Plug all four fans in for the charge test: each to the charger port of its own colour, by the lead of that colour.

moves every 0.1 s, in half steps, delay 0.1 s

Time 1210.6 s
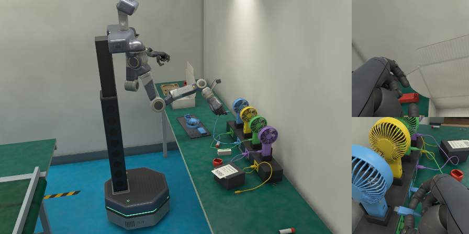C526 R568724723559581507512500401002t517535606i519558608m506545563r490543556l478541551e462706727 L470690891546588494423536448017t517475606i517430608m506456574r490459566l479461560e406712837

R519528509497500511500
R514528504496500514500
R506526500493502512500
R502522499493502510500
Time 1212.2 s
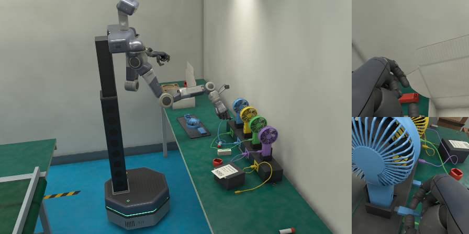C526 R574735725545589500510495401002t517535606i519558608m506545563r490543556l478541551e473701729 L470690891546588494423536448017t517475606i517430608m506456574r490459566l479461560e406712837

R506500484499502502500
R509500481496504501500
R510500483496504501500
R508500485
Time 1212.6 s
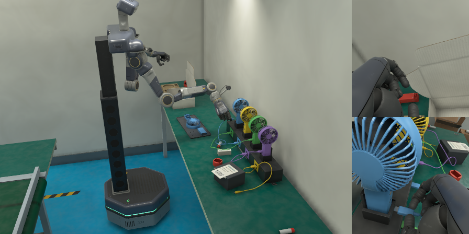C526 R575735721544590497508493401002t517535606i519558608m506545563r490543556l478541551e475700729 L470690891546588494423536448017t517475606i517430608m506456574r490459566l479461560e406712837

R505502488499502502500
R502500493
R499498498
hold
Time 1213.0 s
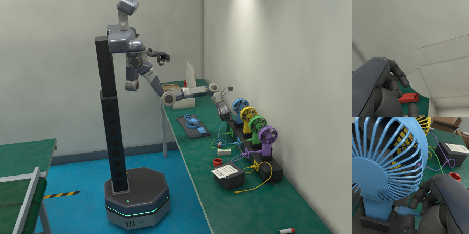C526 R577736719542590495507492401002t517535606i519558608m506545563r490543556l478541551e477698728 L470690891546588494423536448017t517475606i517430608m506456574r490459566l479461560e406712837

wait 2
R500498500
R502496501
R502496501
R502498501
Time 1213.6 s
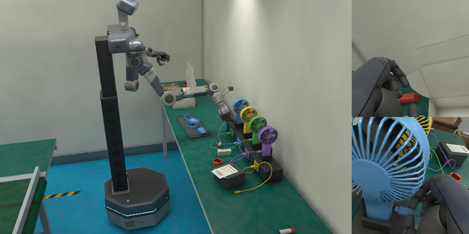C526 R577736719543590495507492401002t517535606i519558608m506545563r490543556l478541551e477698728 L470690891546588494423536448017t517475606i517430608m506456574r490459566l479461560e406712837

R504498501
R504498501
hold
hold
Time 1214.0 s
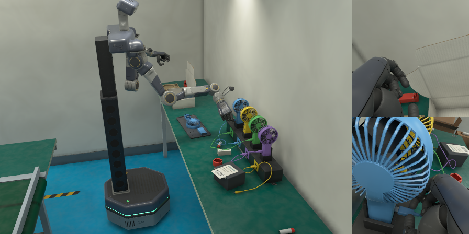C526 R578736719542590495507492401002t517535606i519558608m506545563r490543556l478541551e478697729 L470690891546588494423536448017t517475606i517430608m506456574r490459566l479461560e406712837

Rt500505498
hold
Rt501505498
hold
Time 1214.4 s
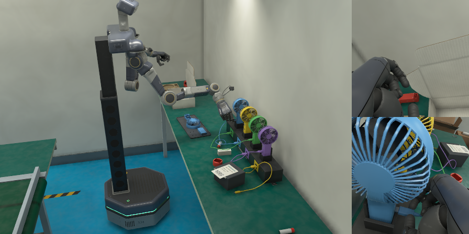C526 R578736719543590495507492401002t516535606i519558608m506545563r490543556l478541551e478697729 L470690891546588494423536448017t517475606i517430608m506456574r490459566l479461560e406712837

R496498499
R494498500t501507497i501493496
R493500498t501506498i501494497
hold
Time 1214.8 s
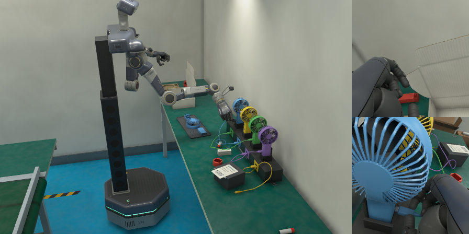C526 R578736719543590495507492401002t517534606i518558608m506545563r490543556l478541551e478697729 L470690892546588494423536448017t517475606i517430608m506456574r490459566l479461560e406712837

R500500500
R504500501
hold
hold
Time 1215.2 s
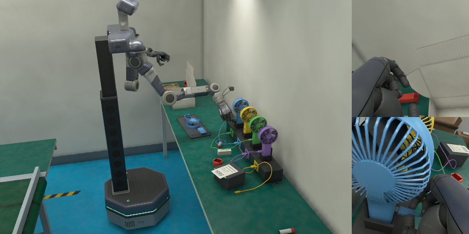C526 R578736719542590495507492401002t517535606i518558608m506545563r490543556l478541551e478697729 L470690891546588494423536448017t517475606i517430608m506456574r490459566l479461560e406712837

hold
hold
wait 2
R501498502
R502498501
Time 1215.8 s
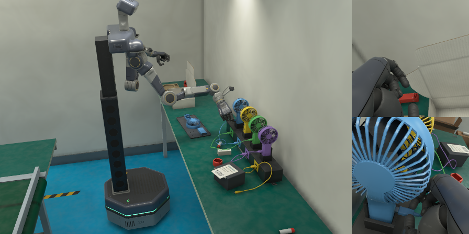C526 R578736719543590495507492401002t517535606i518558608m506545563r490543556l478541551e478697729 L470690891546588494423536448017t517475606i517430608m506456574r490459566l479461560e406712837

Rt501506496i501493496
Rt502508496i502492496
Rt502509495i502491495
Rt502511495i502489494
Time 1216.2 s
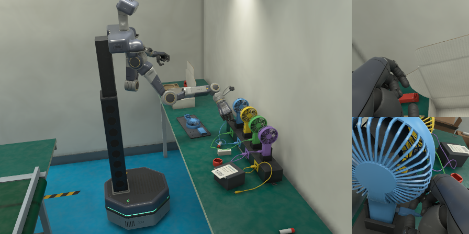C526 R579736719543590495507492401001t516535606i519558608m506545563r490543556l478541551e479697729 L470690891546588494423536448017t517475606i517430608m506456574r490459566l479461560e406712837

Rt502512494i501488493
Rt502513493i502487492
Rt503513493
R498498499
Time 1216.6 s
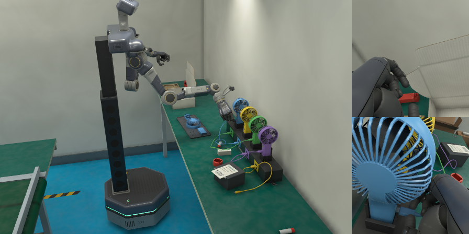C526 R579736719543590495507492401001t516535606i520558608m506545563r490543556l478541551e479697729 L470690891546588494423536448017t517475606i517430608m506456574r490459566l479461560e406712837

R494498500
R492498500
R491498498t503510495i497491494
Rt503505498i496495497m500501499
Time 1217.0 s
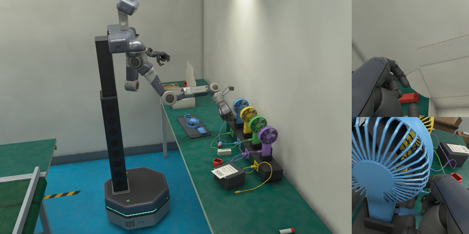C526 R578736719543590495507492401001t516535606i523557608m506545563r490543556l478541551e478697729 L470690892546588494423536448017t517475606i517430608m506456574r490459566l479461560e406712837

hold
hold
Rt501506497i501495497
hold
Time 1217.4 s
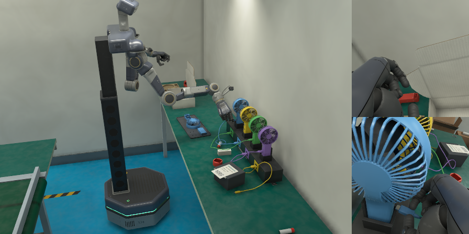C526 R578736719543590495507492401002t518534607i518557608m506546562r490543556l478541551e478698729 L470690891546588494423536448017t517475606i517430608m506456574r490459566l479461560e406712837

R498498499498494499500e497500490
R498498499498486499500
R496498499498482499500
R496498499498480499500
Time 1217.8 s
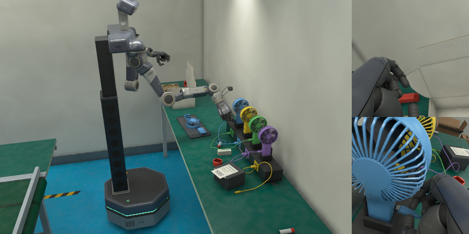C526 R578735719543590497514490401002t518534606i518558607m506546562r490543556l478541551e476698727 L470690892546588494423536448017t517475606i517430608m506456574r490459566l479461560e406712836

R498496499498482499500
R498498499498488499500
R498498501498494499500
hold
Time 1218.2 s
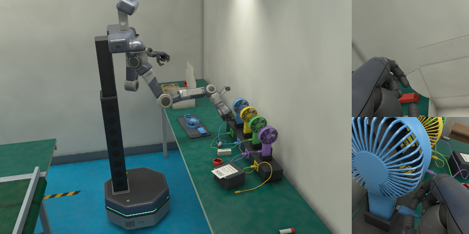C526 R577735719544590500525488404002t518534606i518558607m506546562r490543556l478541551e472701725 L470690891546588494423536448017t517475606i517430608m506456574r490459566l479461560e406712836

hold
R500500500
R502500501
R505498503
R504498501
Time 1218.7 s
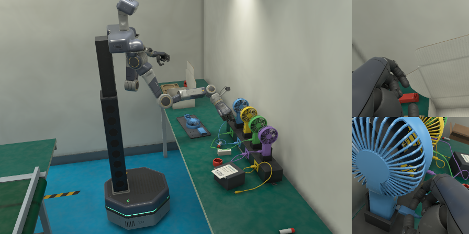C526 R578735719544590500525488404002t518534606i518558607m506546562r490543556l478541551e473700725 L470690891546588494423536448017t517475606i517430608m506456574r490459566l479461560e406712836

R502498499
hold
hold
hold
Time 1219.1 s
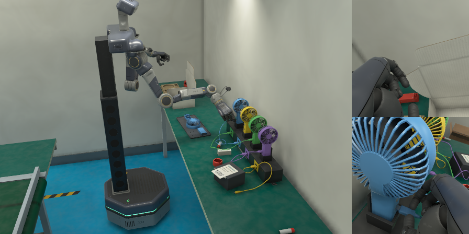C526 R579735719544590500525488404002t517534606i518558607m506546562r490543556l478541551e473700725 L470690891546588494423536448017t517475606i517430608m506456574r490459566l479461560e406712836

R496498501
R494498500
hold
R498498499
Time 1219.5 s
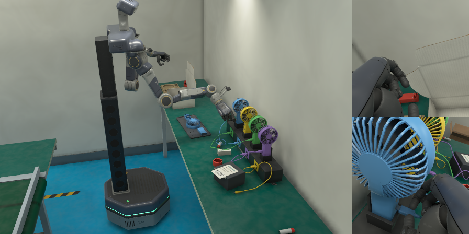C526 R578735719544590500525488404002t517534606i518558607m506546562r490543556l478541551e473700725 L470690891546588494423536448017t517475606i517430608m506456574r490459566l479461560e406712836

R500498500
R502498501
R502498501
hold
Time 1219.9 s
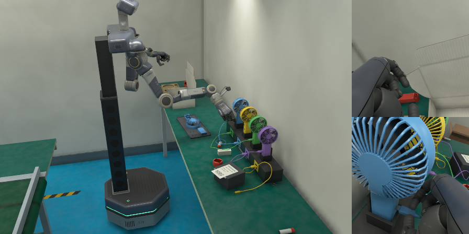C526 R579735719544590500525488404002t517534606i518558607m506546562r490543556l478541551e473700725 L470690891546588494423536448017t517475606i517430608m506456574r490459566l479461560e406712836

Rt501507496m500500501
Rt501509495i501493497
Rt501510494i501492496
Rt502512494i502490495
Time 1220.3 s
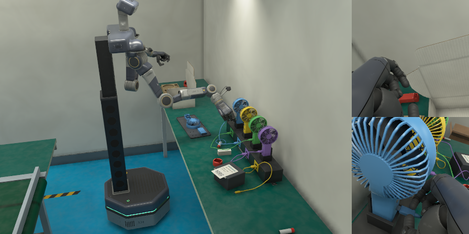C526 R579735719544590500525488404002t517534606i518558607m506546563r490543556l478541551e473700725 L470690891546588494423536448017t517475606i517430608m506456574r490459566l479461560e406712836

Rt501508496i501494497m500500499
hold
Rt502511494i502491495m500499501r500500501
Ri502490495m500499501
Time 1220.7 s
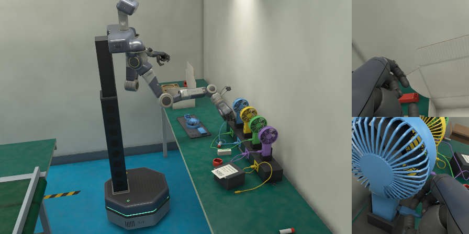C526 R579735719544590500525488404002t517534606i518558607m506546562r490543556l478541551e473700725 L470690891546588494423536448017t517475606i517430608m506456574r490459566l479461560e406712836

Rt502513493i502489494
Rt502516491i502486492r500500499
R500498500t502513493i502489494m500501499
R501498502t502514492i502487493
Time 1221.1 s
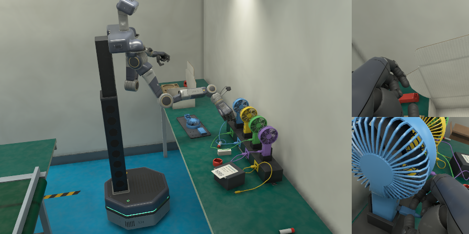C526 R579735719544590500525488404002t517535606i519558607m506545563r490543556l478541551e473700725 L470690891546588494423536448017t517475606i517430608m506456574r490459566l479461560e406712836

Rt503517490i502485491
Rt503519488i503483489
R501498502t504521487i502481487
Rt504519489i504482489
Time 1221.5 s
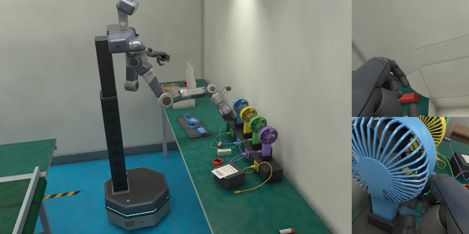C526 R579735719544590500525488404002t516535606i519558608m506546562r490543556l478541551e473700725 L470690891546588494423536448017t517475606i517430608m506456574r490459566l479461560e406712836

Rt504521487i504480487
Rt505523484i505479485
R500500500t505524483i505478484
hold
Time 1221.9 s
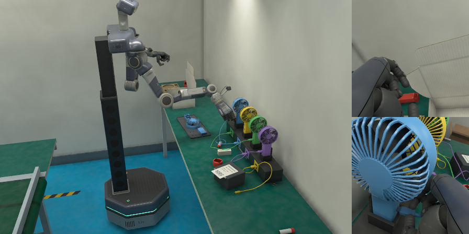C526 R579735719544590500525488404002t517535606i519558608m506546562r490543556l478541551e474700725 L470690891546588494423536448017t517475606i517430608m506456574r490459566l479461560e406712836

hold
R501498502500504500500
R503498503500510500500
R505498505500510500500
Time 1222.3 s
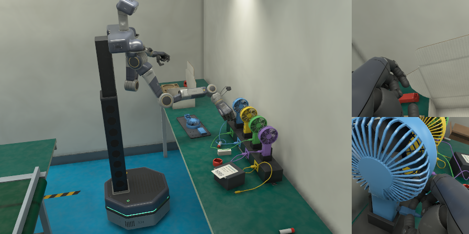C526 R579735720544590499522488403002t517535607i519558608m506546562r490543556l478541551e475699726 L470690891546588494423536448017t517475606i517430608m506456574r490459566l479461560e406712836

R505498503500506500500
R505498503
R504498501500502500500
hold
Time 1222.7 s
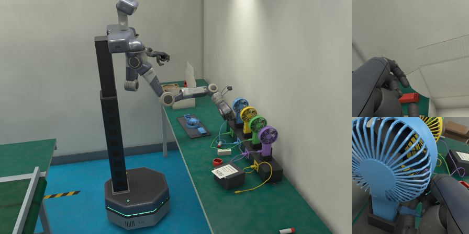C526 R579735720544590497519488402002t517535607i519558608m506546562r490543556l478541551e476698727 L469690891546588494423536448017t517475606i517430608m506456574r490459566l479461560e406712836

hold
R507498502
R509498502
R509498504
